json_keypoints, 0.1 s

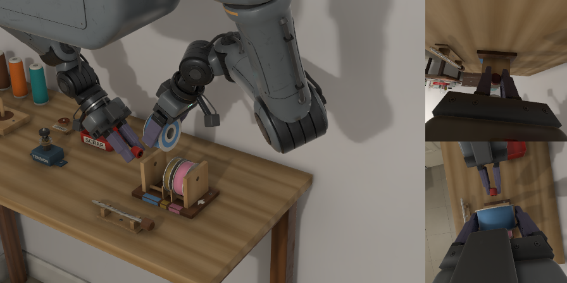R 331 116 158, 0 49 -87, 100 1 0, 81. L 329 201 76, 0 -73 -69, 99 -8 8, 23. Base. Camera -690 -705 909, 71 48 -51, 55 -83 -2
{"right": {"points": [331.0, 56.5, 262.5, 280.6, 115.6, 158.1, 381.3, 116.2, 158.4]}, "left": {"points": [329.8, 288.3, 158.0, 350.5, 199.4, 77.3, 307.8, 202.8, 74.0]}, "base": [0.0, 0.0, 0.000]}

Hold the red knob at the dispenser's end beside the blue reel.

{"right": {"points": [329.5, 57.0, 248.4, 282.3, 116.4, 144.0, 377.1, 116.9, 144.4]}, "left": {"points": [329.0, 292.8, 138.0, 339.1, 201.4, 60.3, 319.1, 201.6, 60.1]}}
